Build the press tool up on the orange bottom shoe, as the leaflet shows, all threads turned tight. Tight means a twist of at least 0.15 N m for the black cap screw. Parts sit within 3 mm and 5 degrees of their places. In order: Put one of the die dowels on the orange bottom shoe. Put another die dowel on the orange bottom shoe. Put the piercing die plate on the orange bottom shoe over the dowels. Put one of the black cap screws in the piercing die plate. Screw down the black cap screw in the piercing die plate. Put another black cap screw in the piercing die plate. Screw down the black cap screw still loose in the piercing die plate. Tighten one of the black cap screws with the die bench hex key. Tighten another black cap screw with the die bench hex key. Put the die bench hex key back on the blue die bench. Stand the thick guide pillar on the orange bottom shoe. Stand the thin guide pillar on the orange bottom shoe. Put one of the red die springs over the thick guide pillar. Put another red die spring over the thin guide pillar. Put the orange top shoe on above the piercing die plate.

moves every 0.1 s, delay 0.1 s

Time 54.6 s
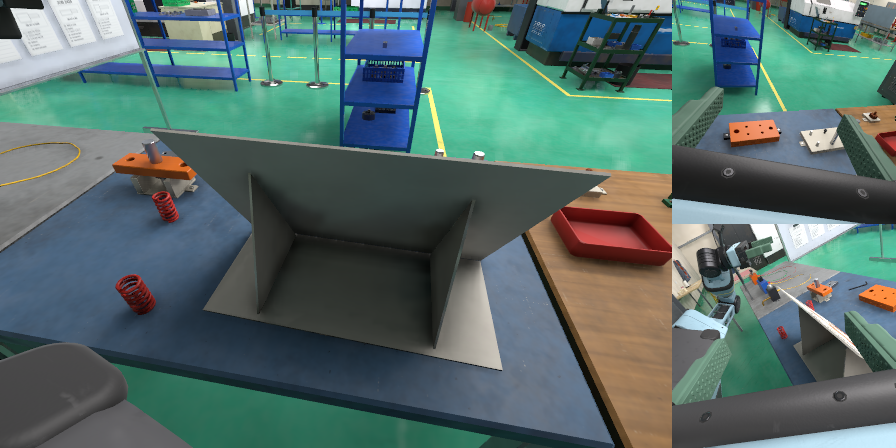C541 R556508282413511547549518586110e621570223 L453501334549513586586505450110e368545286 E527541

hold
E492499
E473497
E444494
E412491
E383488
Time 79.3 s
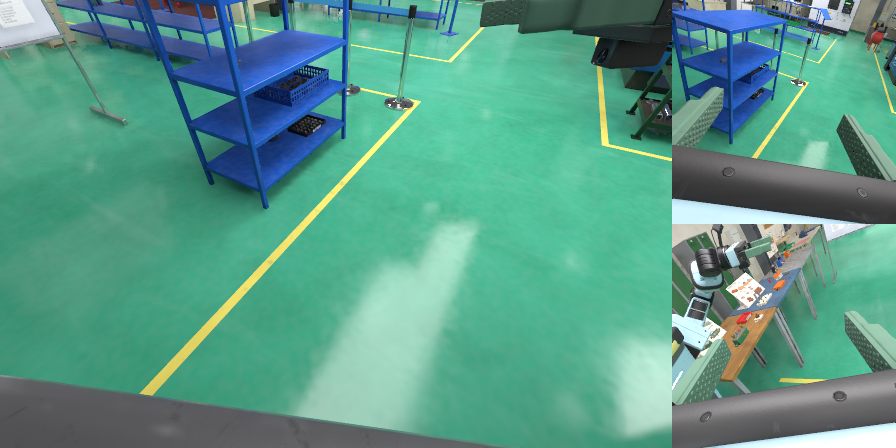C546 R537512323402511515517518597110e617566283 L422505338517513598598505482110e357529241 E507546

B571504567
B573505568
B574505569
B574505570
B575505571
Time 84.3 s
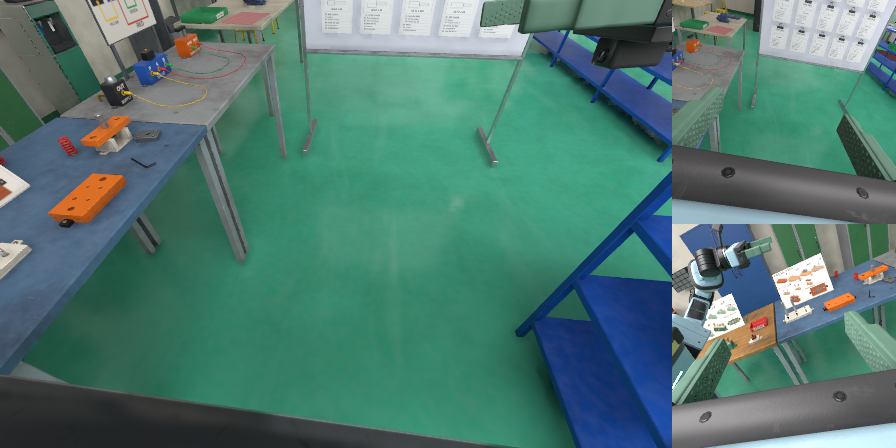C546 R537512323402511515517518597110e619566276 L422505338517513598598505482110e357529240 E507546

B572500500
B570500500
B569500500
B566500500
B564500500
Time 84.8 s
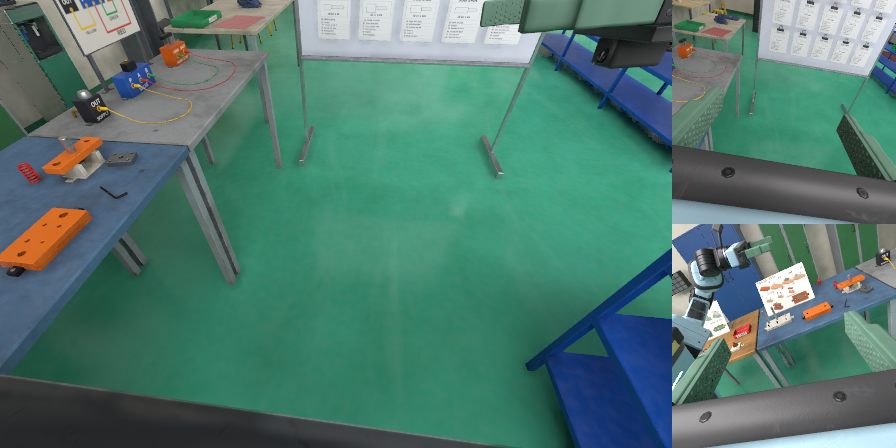C546 R537512323402511515517518597110e619566276 L422505338517513598598505482110e357529240 E507546

B560500500
B557500500
B552500500
B548500500
B544500499
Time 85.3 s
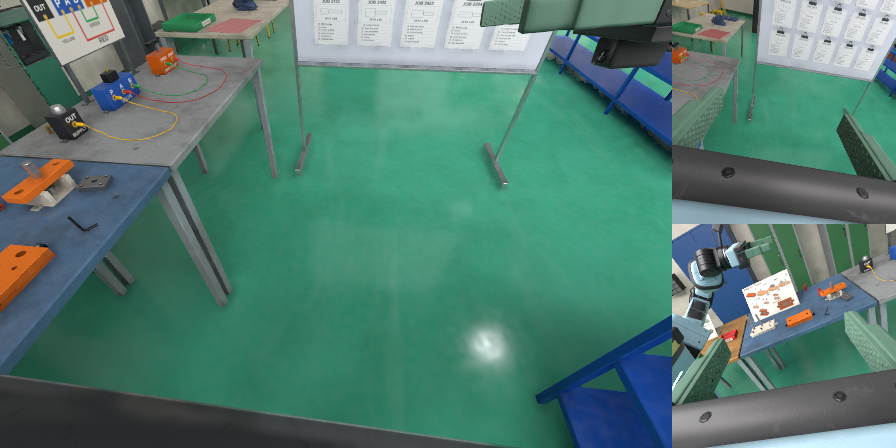C546 R537512323402511515517518597110e619566275 L422505338517513598598505482110e357529240 E507546

B539500499
B534500500
B528500501
B523500500
B517500500
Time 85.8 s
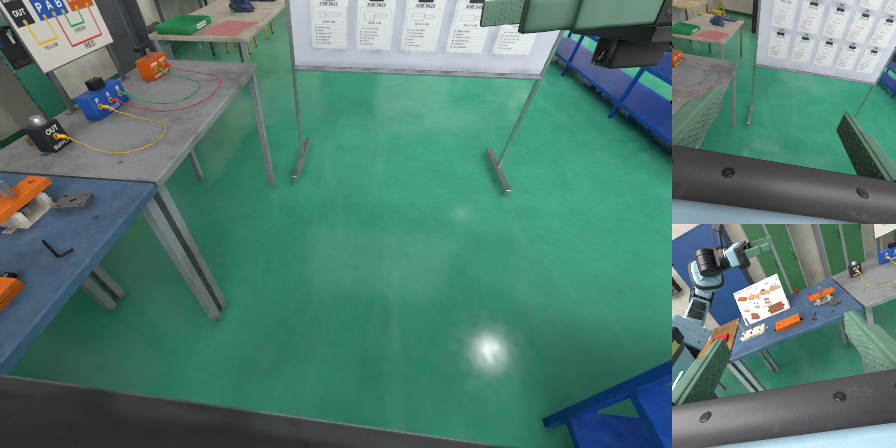C546 R537512323402511515517518597110e619566277 L422505338517513598598505482110e358529241 E507546

B511500500
B505500500
B502500502
B503500507
B507500514
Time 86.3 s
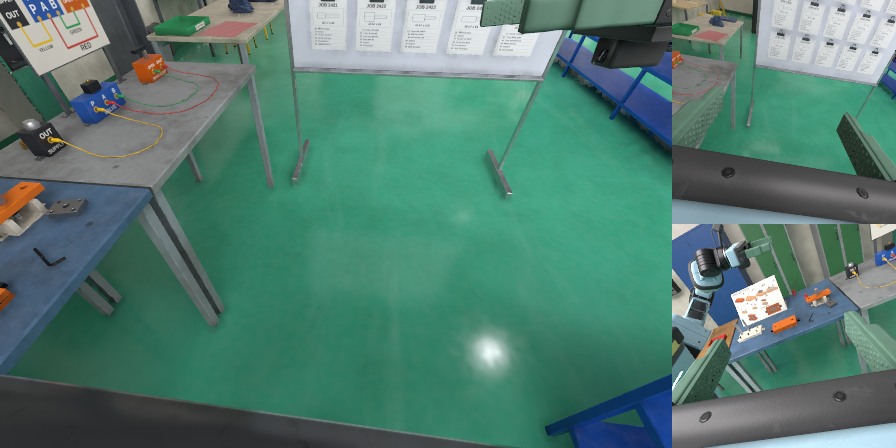C546 R537512323402511515517518597110e619566276 L422505338517513598598505482110e357529240 E507546

B512500522
B515500529
B518501535
B521501541
B524501547
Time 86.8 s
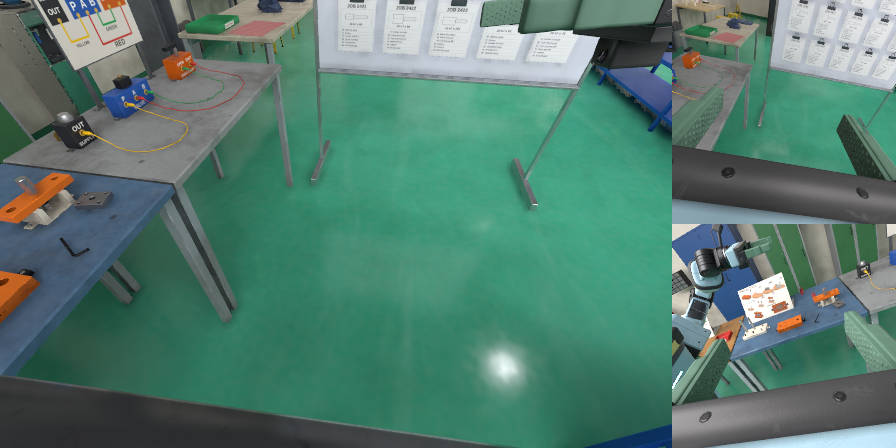C546 R537512323402511515517518597110e618566278 L422505338517513598598505482110e357529239 E507546

B527501552
B529501557
B532502563
B534502568
B536503571
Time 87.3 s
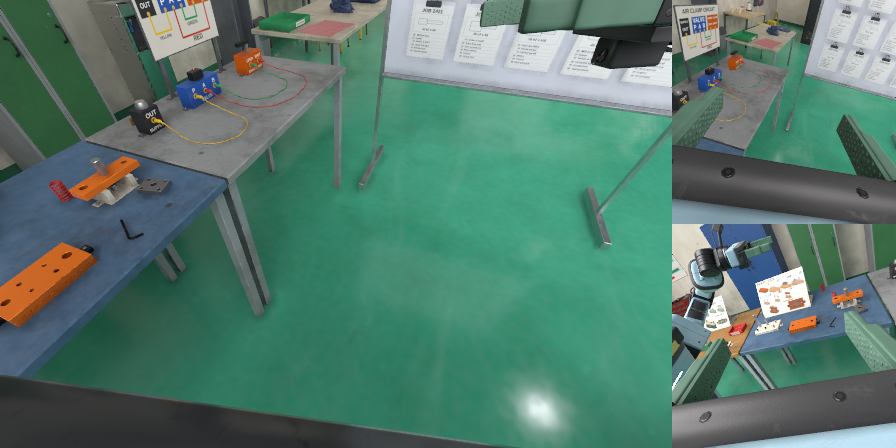C546 R537512323402511515517518597110e619566276 L422505338517513598598505482110e357529240 E507546

B537503575
B539503578
B541503581
B542503582
B542503584
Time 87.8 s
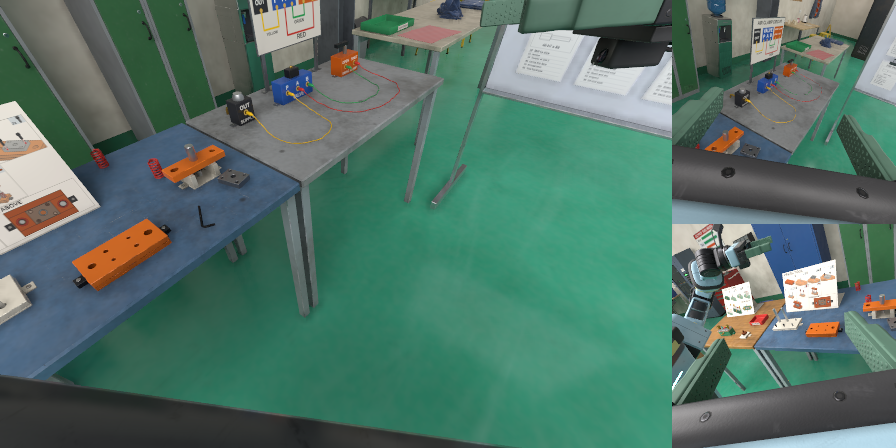C546 R537512323402511515517518597110e619566276 L422505338517513598598505482110e357529240 E507546

B542503585
B543503585
B543503585
B542504584
B542504582
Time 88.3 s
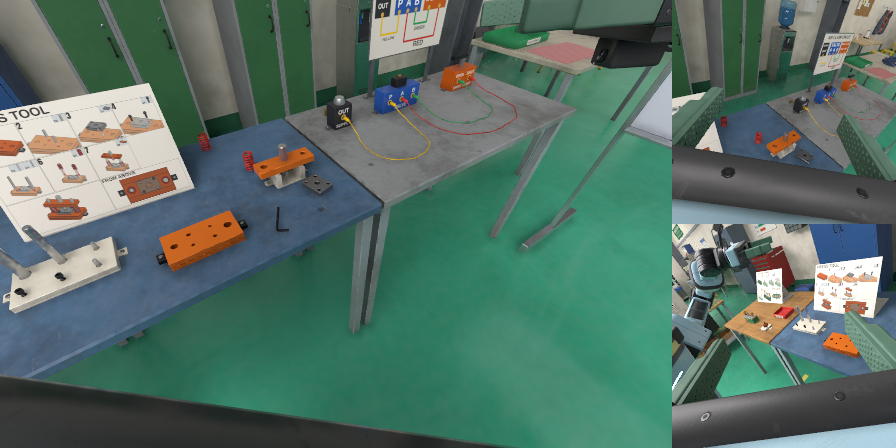C546 R537512323402511515517518597110e617566282 L422505338517513598598505482110e357529238 E507546

B541503581
B539502579
B537502575
B536502571
B534502567
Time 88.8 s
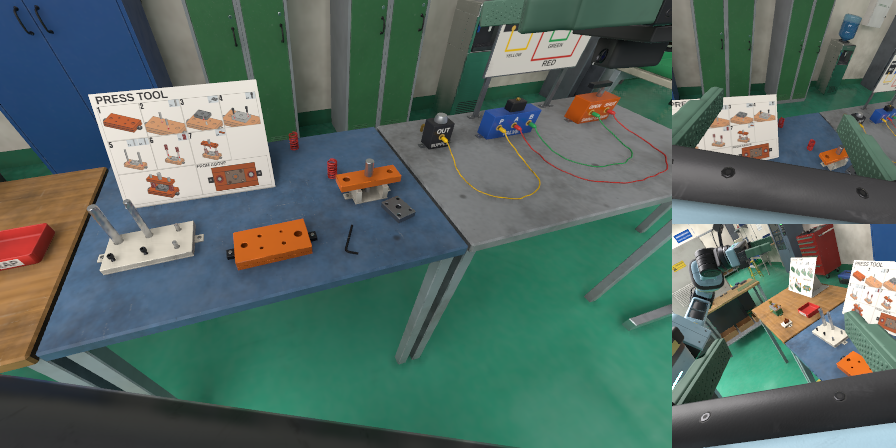C546 R537512323402511515517518597110e619566276 L422505338517513598598505482110e357529240 E507546

B532502563
B529502558
B526502552
B523501546
B520500540
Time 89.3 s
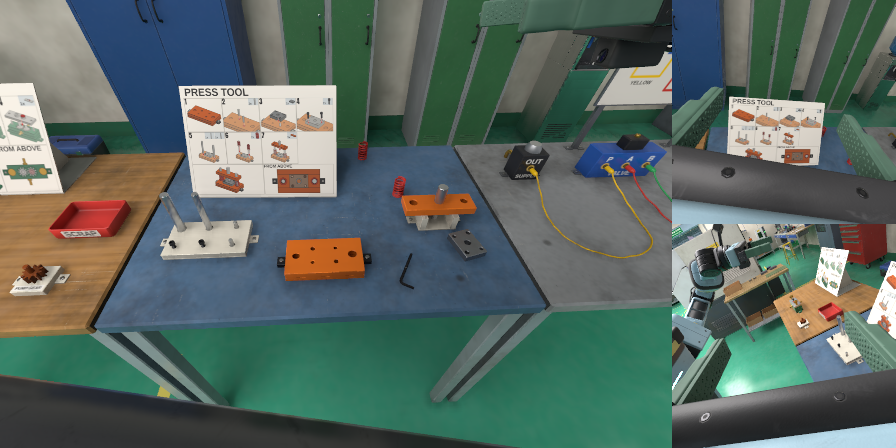C546 R537512323402511515517518597110e619566275 L422505338517513598598505482110e357529240 E507546

B517500534
B514500528
B511500521
B508500514
B504501507
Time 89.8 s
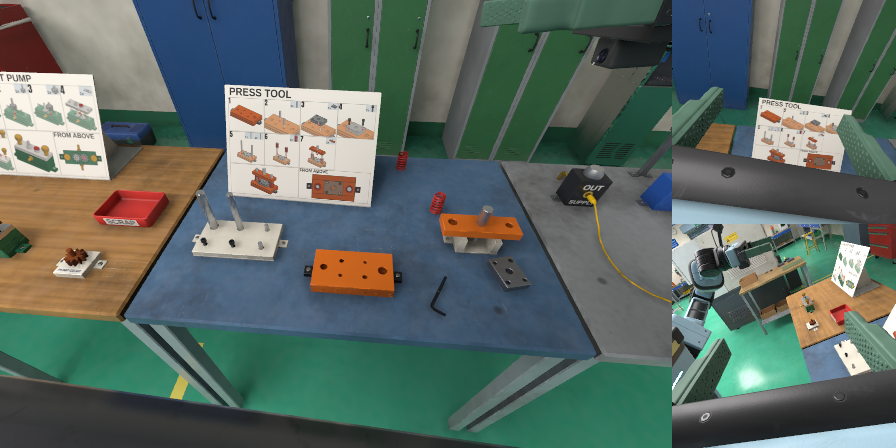C546 R537512323402511515517518597110e619566275 L422505338517513598598504482110e357529240 E507546

hold
hold
hold
hold
hold
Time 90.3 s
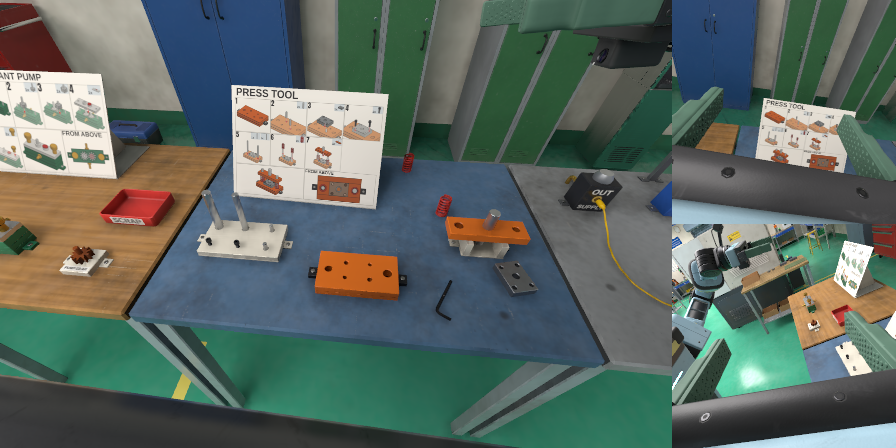C546 R537512323402511515517518597110e619566276 L422505338517513598598505482110e358529240 E507546

hold
hold
hold
R500505502 L500505502499500500500
R501514504498500500500e503512503 L501514505e501507502
R501523505e506522507 L501523506498500500500e501517504
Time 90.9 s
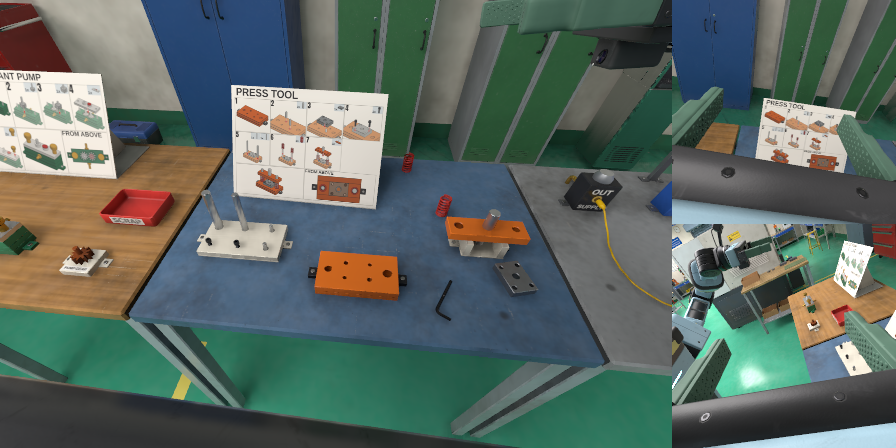C546 R537513324402511515517518597110e619567276 L422506338517514598598504482110e357529240 E507546

R500529504e507529509 L501529504e501524503
R500524499e507527507 L500525499e502517491
R500521497e506524506 L499521497e504509485
R500519497e505523507 L500519497e505506484
R500517498e503521507 L500518498501500500500e507505483
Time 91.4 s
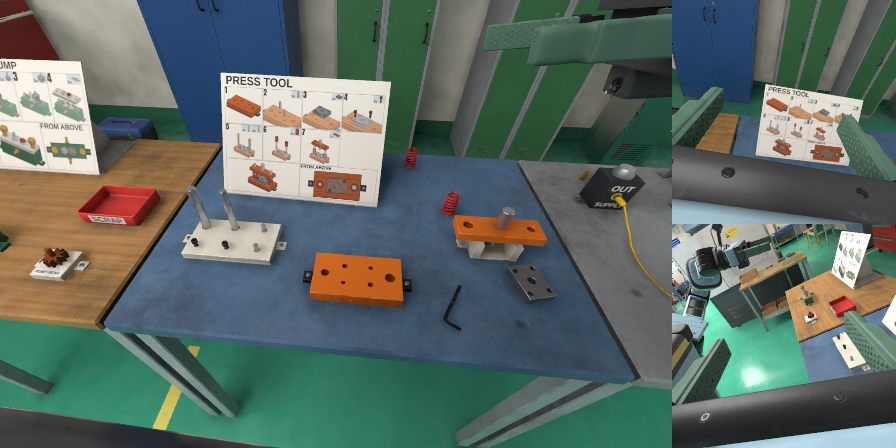C546 R536515314402512515517520596110e621568268 L421508329517515597598504482110e357525227 E507546

R500517499e503521506 L500517498e507506483
R499515498e503519506 L500515498e508505483
R499515497501500500500e503519506 L500514497501500500500e511503482
R500511497e502516507 L500510497e514500479
R500504497501500500500e501507504 L500504497501500500500e514493480
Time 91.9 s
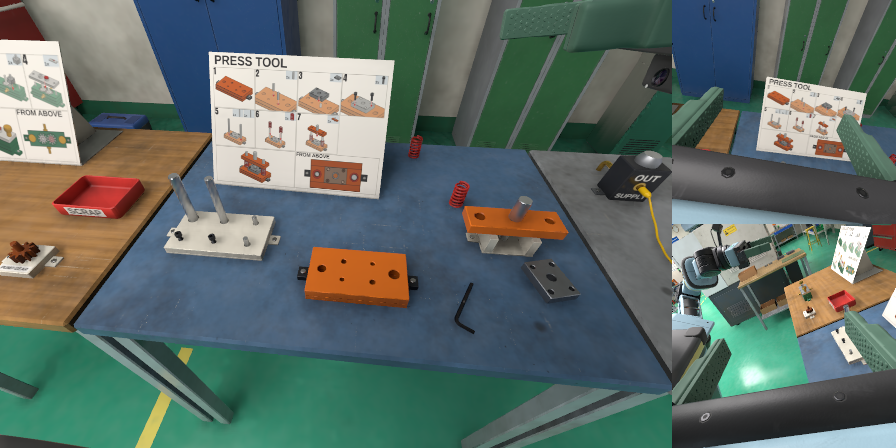C546 R535510306402512515517519597110e622565264 L420503320517514598598504482110e361514211 E507546

R500499498 L500499498e508491488
Le502495496
hold
hold
hold
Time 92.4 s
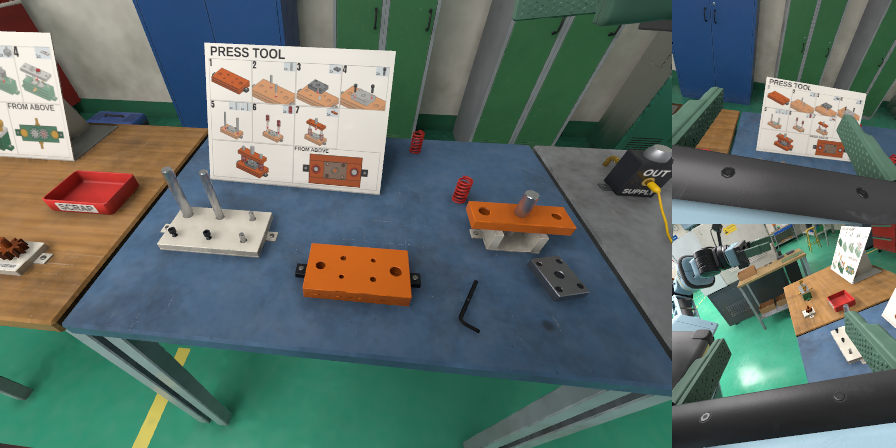C546 R535507303402512515517518597110e622563264 L420500318517513598598504482110e365507204 E507546

L499501501
L496503502500500499500
L492505504499499496500e495509504
L488506505498497494500e492513507
L485509507497497493500e491517510
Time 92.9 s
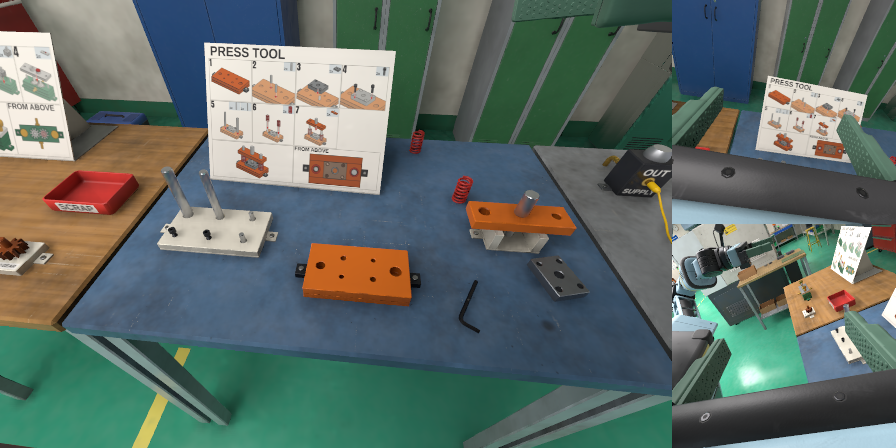C546 R535507303402512515517518597110e622563264 L418501319516514598599501483110e363509205 E507546

L484514510496497492500e490521513
L484519513494497490500e489525518
R500500501 L486523515492497489500e489528524
L489527517491497489500e490529527
L495531519490498489500e491530530
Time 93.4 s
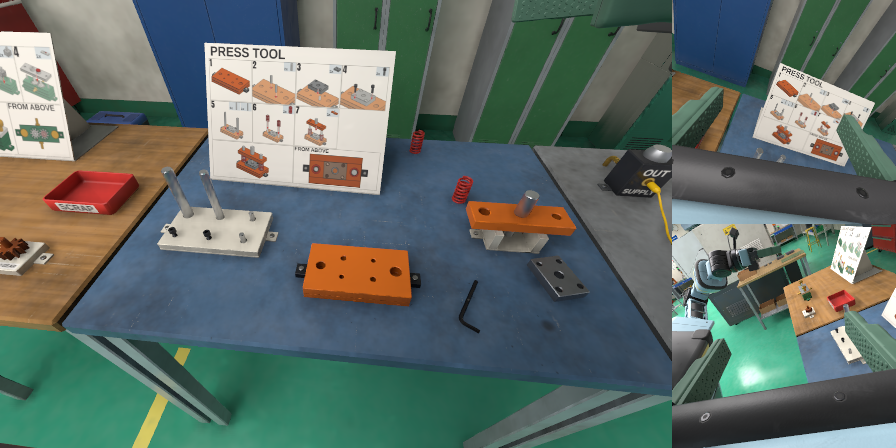C546 R535507304402512515517518597110e622563263 L410511325514521597598482490110e358521213 E507546

L501534521489499490500e494529536
L510537522487501492500e497527541
L518539522486503494500e500525545
L526539521485504496500
L533536519485505498500
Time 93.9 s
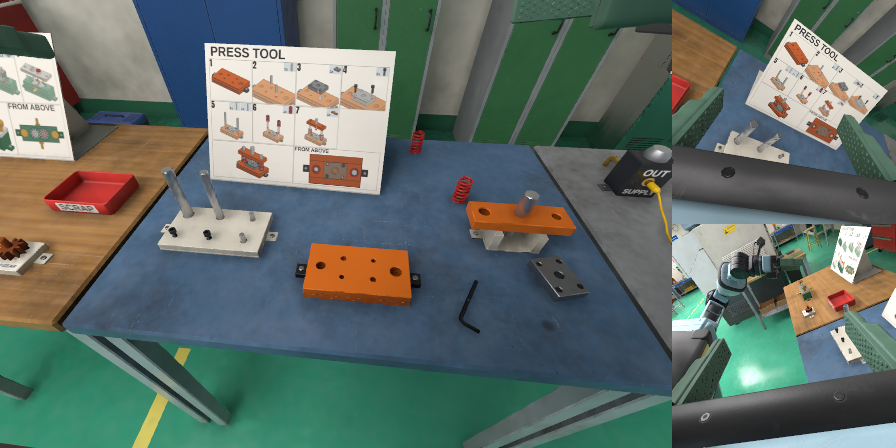C546 R535507304402512515517518597110e622563263 L415530337520541589594465495110e355536233 E507546

L538535516485506501500e512512550
L541532512486506504500e516504548
L542527509487506506500e519499546
L541526506488507508500e522497544
L539521503489507510500e523492540
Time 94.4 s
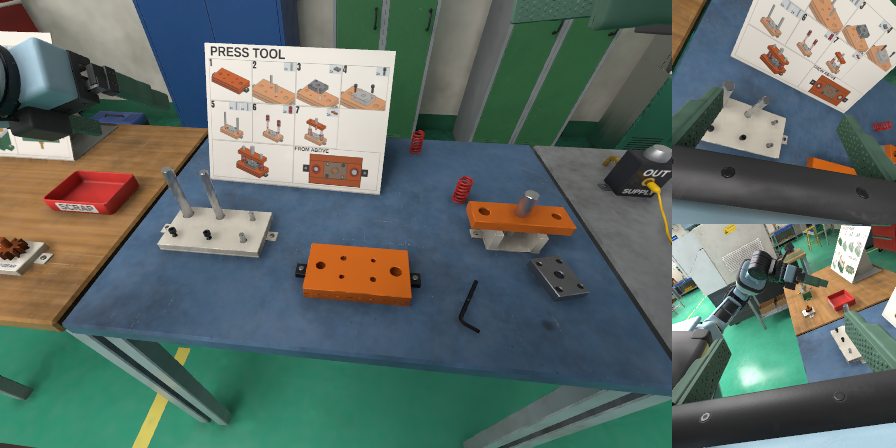C546 R535507304402512515517518597110e622563264 L436547344526564573595469493110e363542259 E507546

L535518500490506511500e524488536
L531515498492505511500e525487532
L526513498494504512500e524488528
L521509498495504511500e522487523
L516507498496503510500e517489517
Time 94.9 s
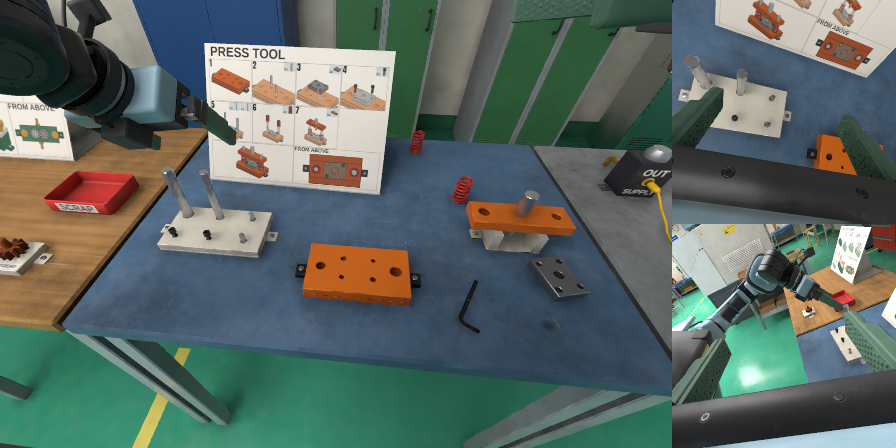C546 R535507303402512515517518597110e622563263 L453556344517579559598488487110e375536278 E507546

L512505498497502508500e515488513
L509504498498502506500
L505502499499501504500
L502501499
L501500500500500501500
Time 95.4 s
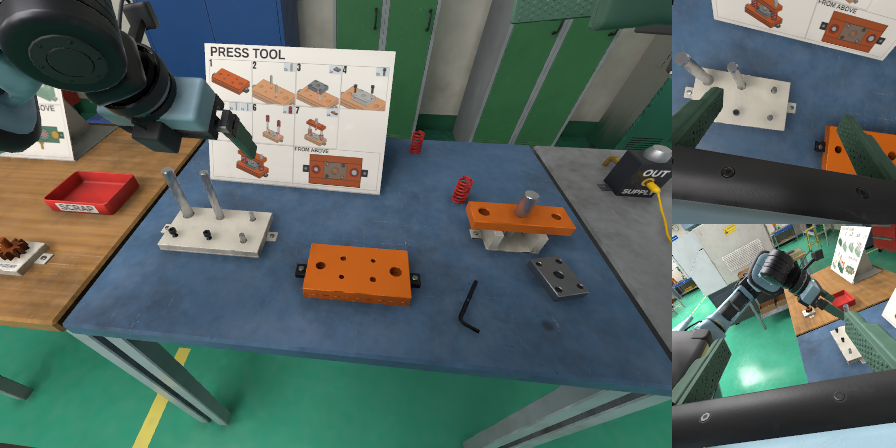C546 R535507304402512515517518597110e622563263 L458558343509583556599499484110e383532284 E507546

hold
L500500500
hold
R506503501499504498500 L500507500
R518508504495511495500 L500522502
R527514506492517492500 L501537504500500500460
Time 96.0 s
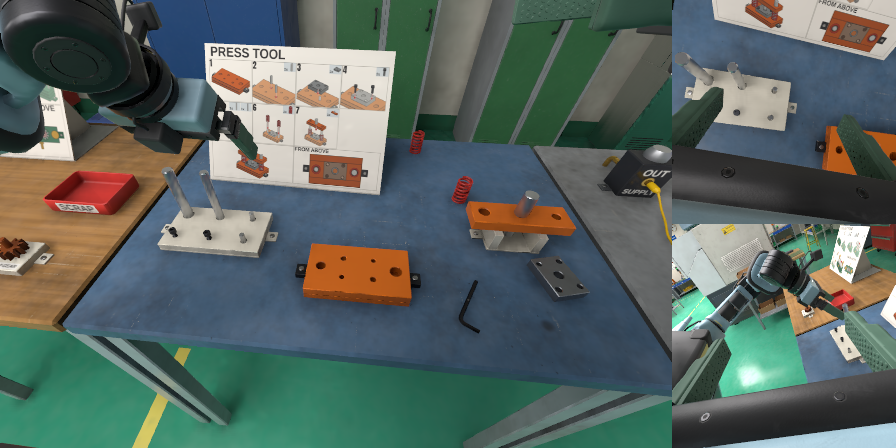C546 R536508304402513517519519596110e623562262 L458559343509583556599500484110e383532284 E507546

R529521507490519491500 L501546504500500500460e498518500
R529526508490520491500 L500551504500500500460e497519499
R529528508490520491500 L500552504500500500460e497520499
R529527507491520490500 L501549503500500500460
R529528506490520490500 L501541502500500500469
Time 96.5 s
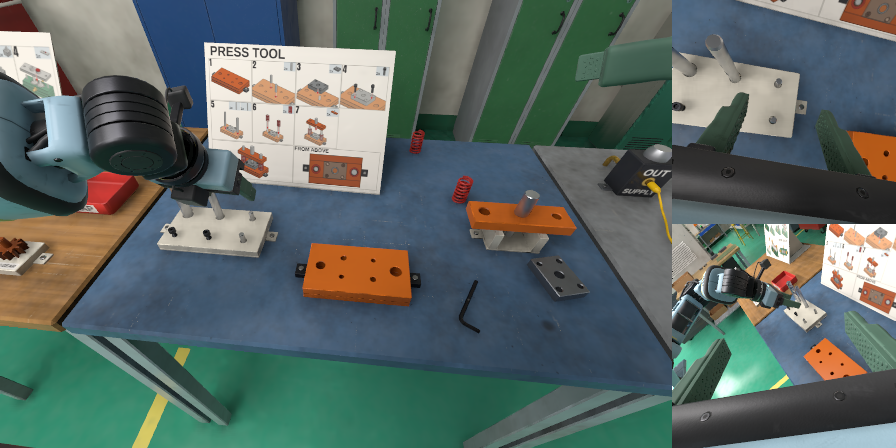C546 R551519307417532545554528579110e636556246 L458583345509583555599500484058e382541284 E507546

R529527506490520491500 L500529501
R529528506490519491500 L500513500
R530528505491519490500 L500503500
R529528504491519490500
R529528504490520491500
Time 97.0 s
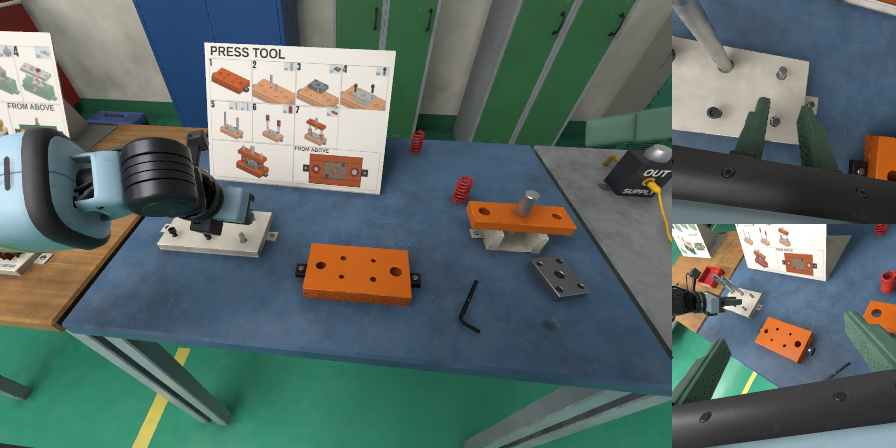C546 R567534311445554563583528548110e642550234 L458596345509583555599500484027e382547285 E507546

R529528504490520491500
R529529503490520490500
R528528503490519490500
R528528502491519490500
R528529502491520491500
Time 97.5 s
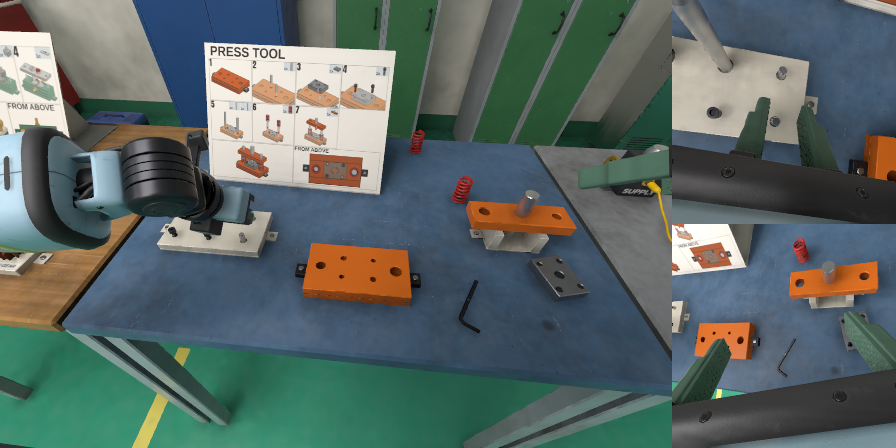C546 R582549312480573565598518510110e642549233 L458596345509583555599500484027e382547285 E507546

R526529501490519491500
R523528501491518491500
R517522500493515493500
R508511500
hold
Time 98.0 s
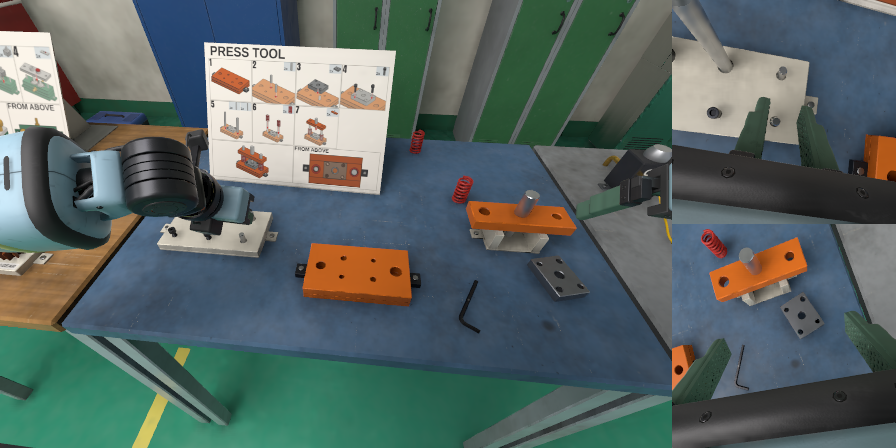C546 R595563313513583554597502475110e640551238 L458596345509583555599500484027e382547284 E507546

R500500499500500499500
hold
R500500500
L499504499
L498512498
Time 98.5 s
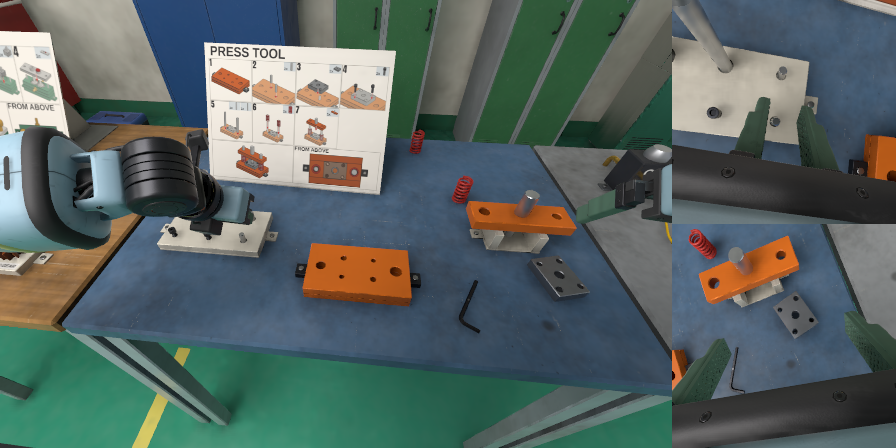C546 R596564313515583553596500473110e640551238 L458596345509583555599500484027e382547285 E507546

L498518497
L498518498
L499516498
L499515499
L500511500
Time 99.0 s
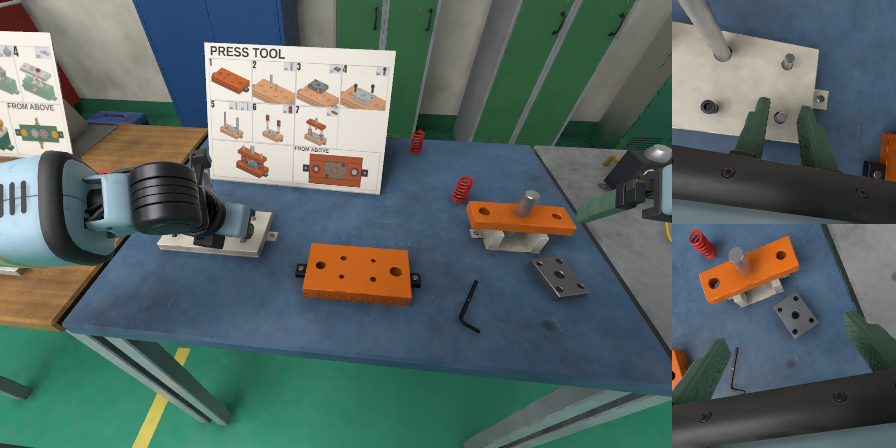C546 R596564313515583553596500473110e640551238 L457603344509583555599500484027e382550284 E507546

L500505500
L500501500
L500500500500500500472
hold
hold
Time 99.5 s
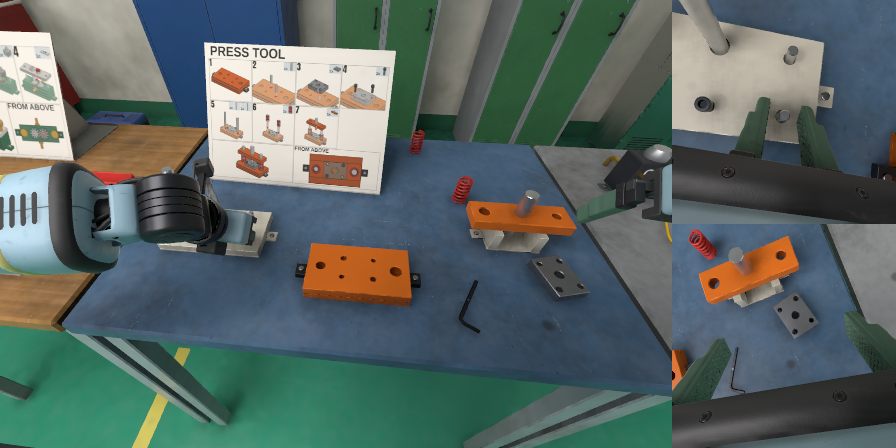C546 R596564313515583553596500473110e640551238 L457606344509583555599500484024e382552284 E507546

hold
hold
hold
L500491500
L503482499500501500500
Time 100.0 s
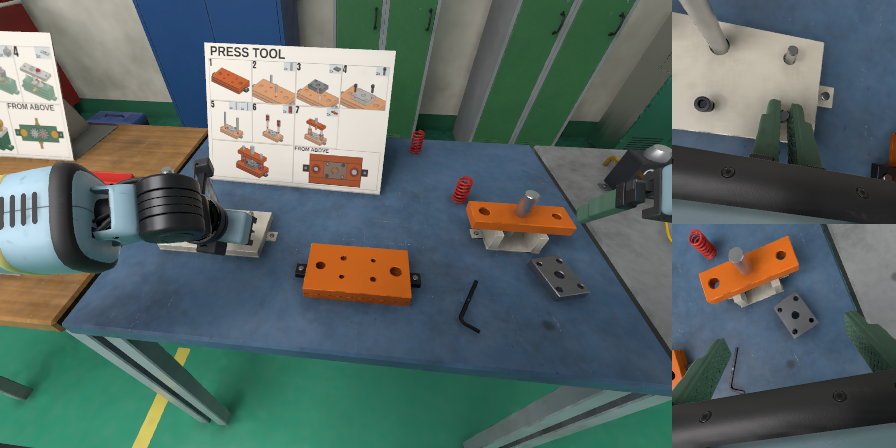C546 R596564313515583553596500473110e640551238 L457606344509583555599500484009e382552284 E507546

L517478496500505500500
L533479492500509500500
L544484489500511500500e523491519
L550490488500511500500
L552494487500512500500
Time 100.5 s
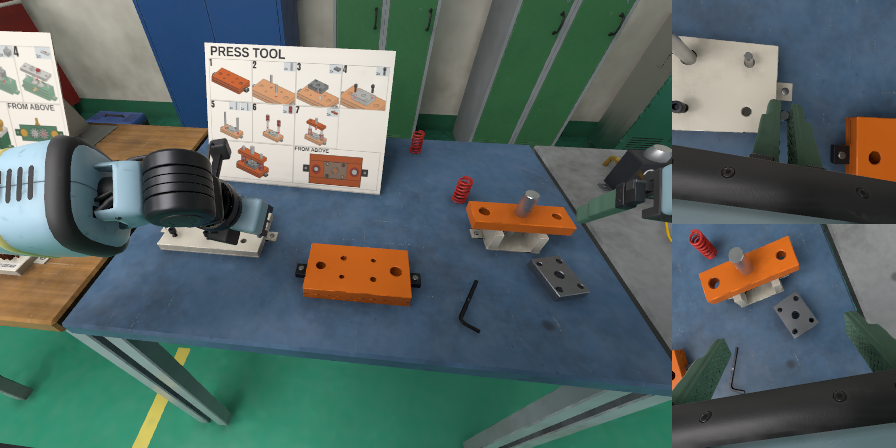C546 R596564313515583553596500473110e640551238 L469597341515583554596500473009e387548289 E507546

L552497487500512500500
L552499487500512500500
L551502487500512500500
L543506489500510500500
L533509491500508499500
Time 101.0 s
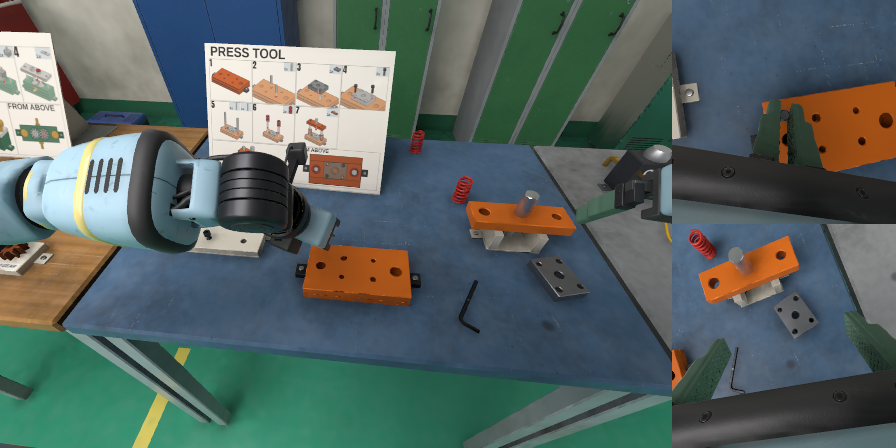C546 R596564313515583553596500473110e640551238 L497595334526583549588500452009e406548300 E507546

L518506495
L505502498
L499500500500500500500
hold
L500501500
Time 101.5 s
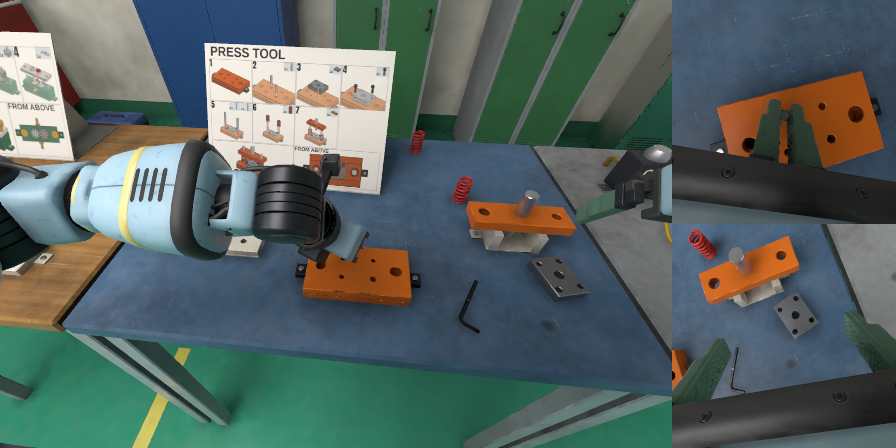C546 R596564313515583553596500473110e640551238 L506598332530583547584500446009e412550302 E507546

L500505500
L499511499500500501500
L499512499
L500511500
L500510500
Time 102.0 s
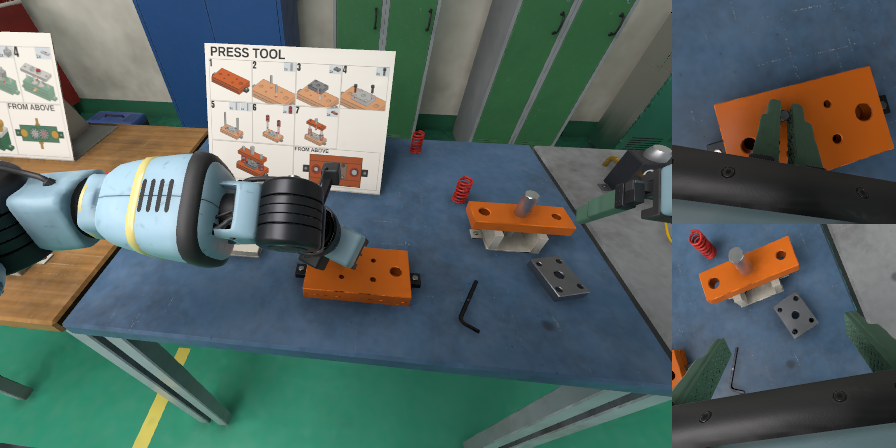C546 R596564313515583553596500473110e640551238 L506602331530583547584500446009e413552302 E507546

L499509500
hold
L499502500
hold
hold
L500502500500500500519
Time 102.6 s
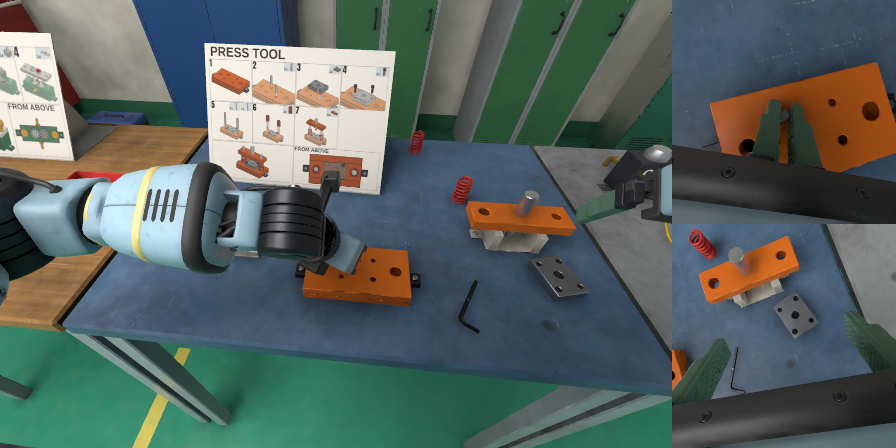C546 R596564313515583553596500473110e640551238 L506605331530583547584500446009e412554301 E507546

hold
hold
hold
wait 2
L493482504500495500500e498486501
L485465509500489500500
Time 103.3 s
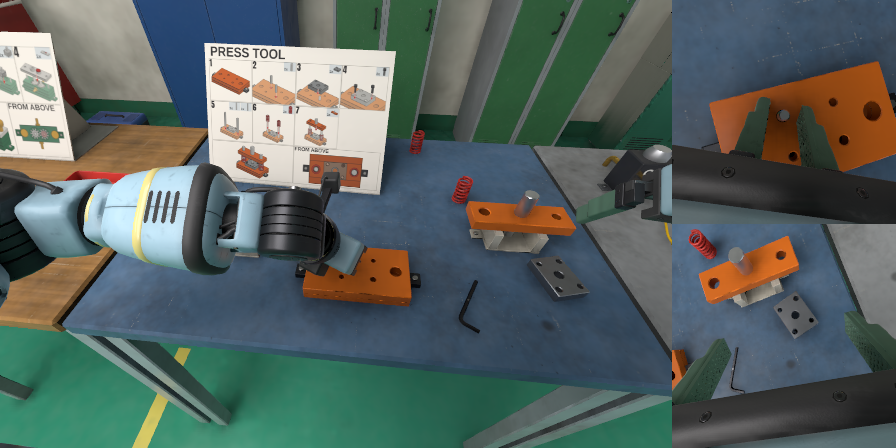C546 R596564313515583553596500473110e640551238 L506605331530583547584500446028e413554301 E507546

L473464516500486500500
L463476521500485500500
L456486526501484500500
L454495527501485500500
L453501528501485500500
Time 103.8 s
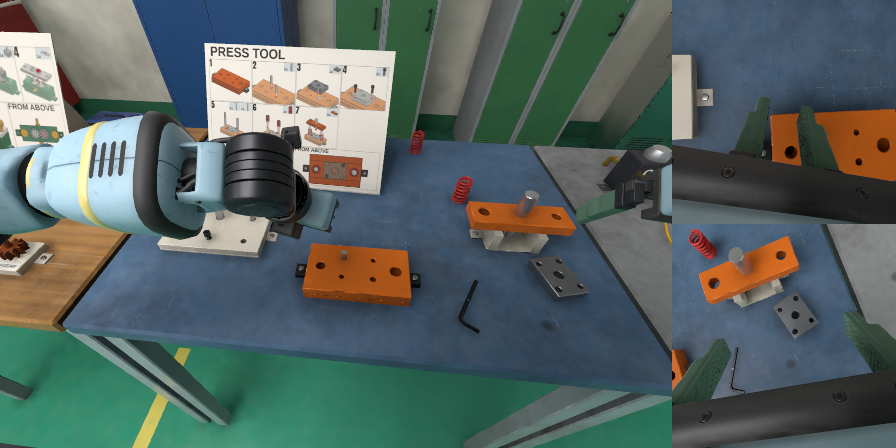C546 R596564313515583553596500474110e640551238 L490591341518582554595500469028e404546299 E507546

L454506528501485500500
L455510526501485500500
L456513525501485500500
L463515521501487500500
L473516515500490500500e494504496
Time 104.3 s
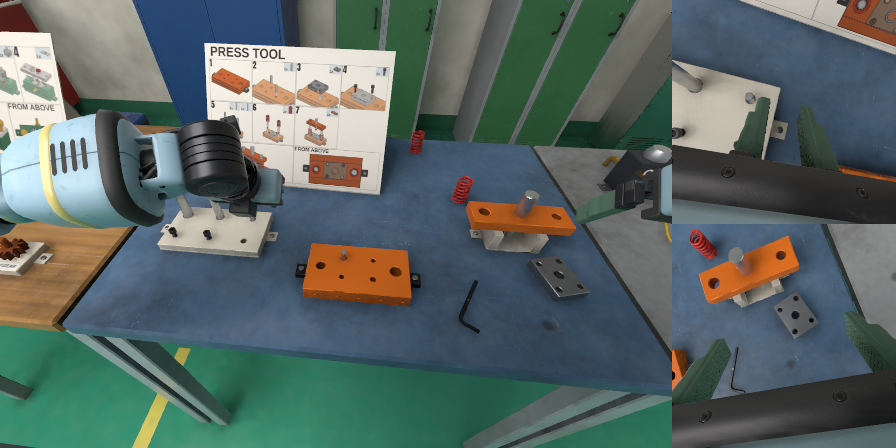C546 R596564313515583553596500474110e640551238 L466594355502581558600500496028e394548293 E507546

L486510508500494500500e497501498
hold
hold
hold
L500509500
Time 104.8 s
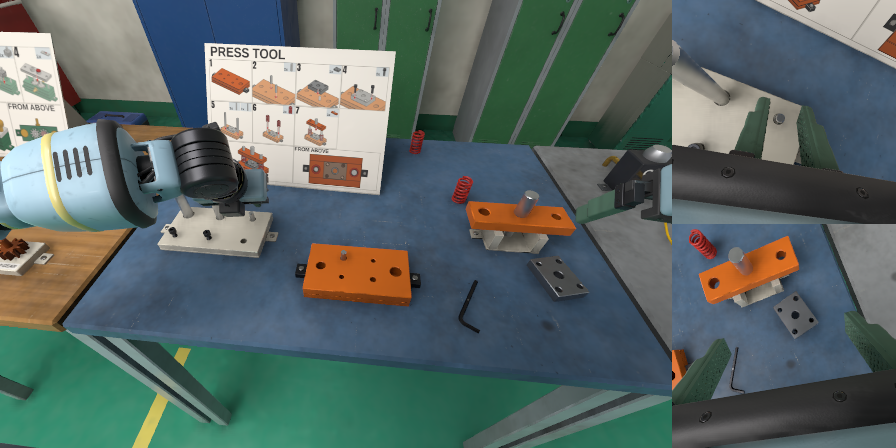C546 R596564313515583553596500473110e640551238 L459599359496581558600500506028e392549292 E507546

L500517500
L500519499
L501515499
L500509500
L500503500
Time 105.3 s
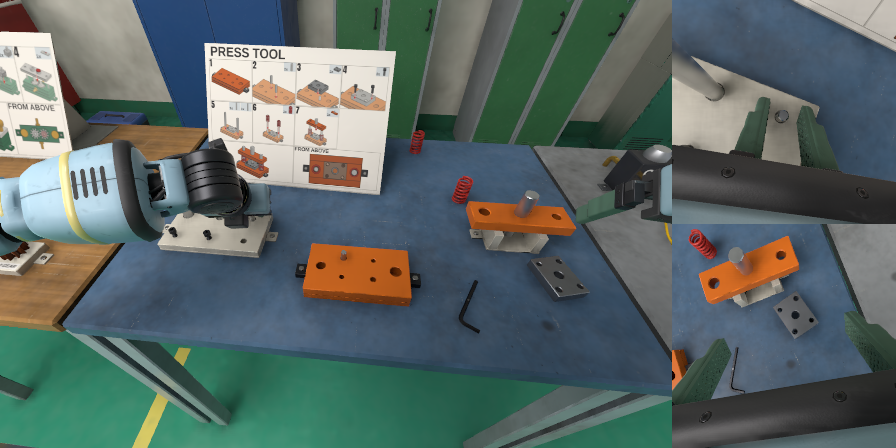C546 R596564313515583553596500473110e640551238 L459606359496581558600500506028e392552292 E507546

hold
L500499500501500500472
L500500500
hold
hold
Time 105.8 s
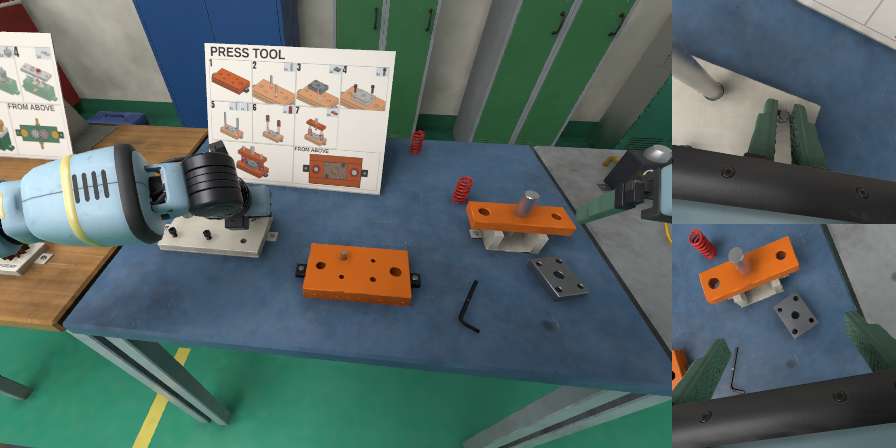C546 R596564313515583553596500473110e640551238 L459607359496581559600500506014e392553292 E507546

hold
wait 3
L500491500
L502482499500501500500
L512473493500506500500
L524470485499512500500
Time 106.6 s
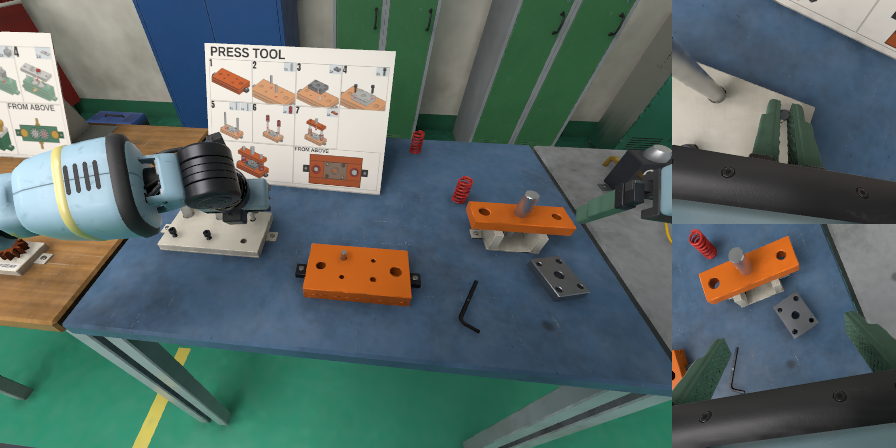C546 R596564313515583553596500473110e640551238 L459602359497581559600500504009e392551292 E507546

L535474478499515500500
L543481473500515500500e513489509
L546488471500515500500
L546492471500516500500
L547495470500516500500
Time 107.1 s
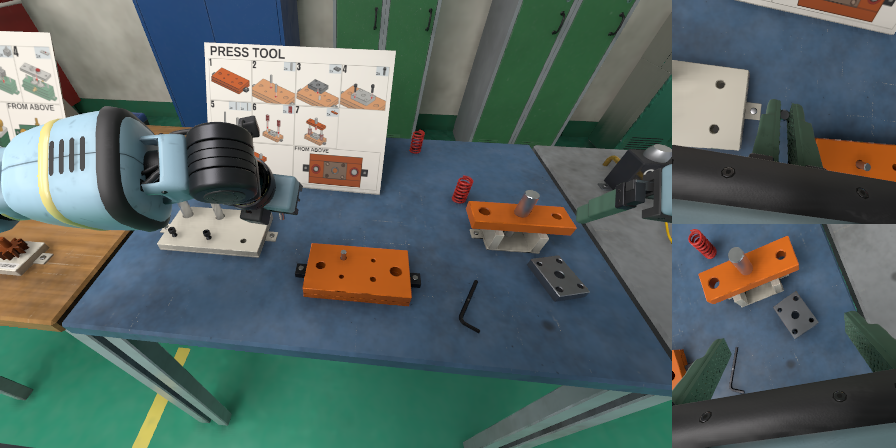C546 R596564313515583553596500473110e640551238 L480590345513581557597500477009e397546295 E507546

L547498469500516500500
L546501469500516500500
L546504469500516500500
L546507470500515499500
L544511471499515499500
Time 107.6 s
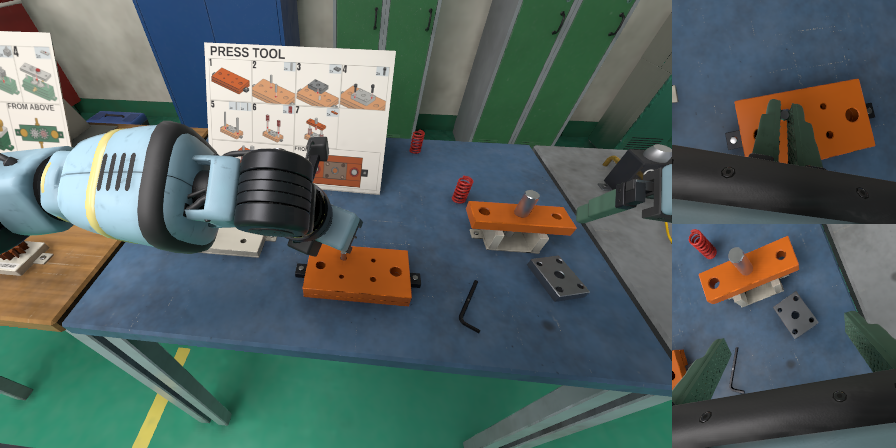C546 R596564313515583553596500473110e640551238 L505590329529581551586501450009e410546301 E507546

L535517477500513500500e523506506
L523519485500510500500e514508503
L511513492500506500500
hold
hold
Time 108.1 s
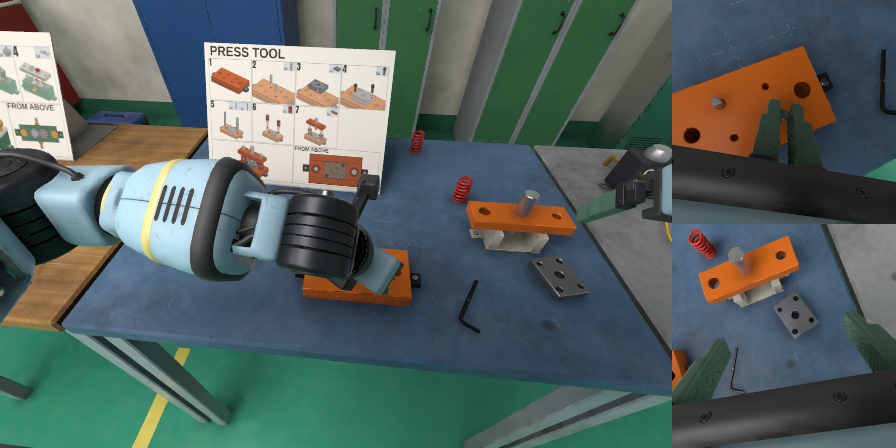C546 R596564313515583553596500473110e640551238 L519597320538581545576500435009e421550304 E507546

L500500500
L500501500
L500506500
L500511500500500499500
L500512500
L500511500
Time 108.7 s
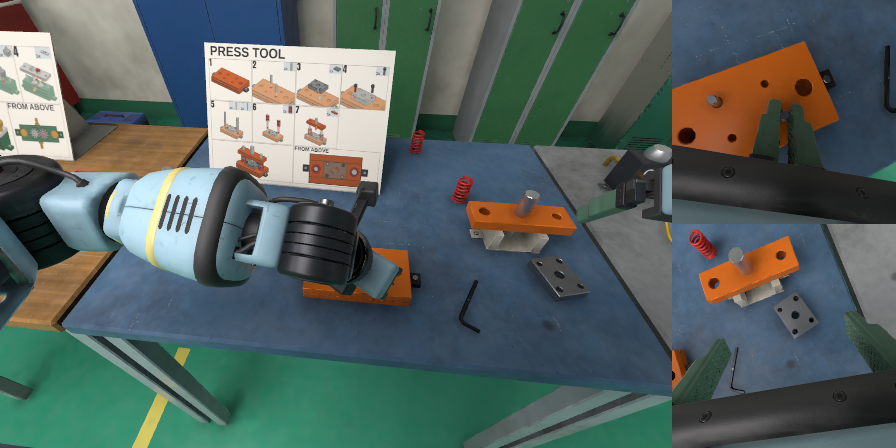C546 R596564313515583553596500473110e640551238 L519601320539581545576500435009e421552304 E507546

L500510500
L500509500
hold
hold
hold
L500502500499500500519
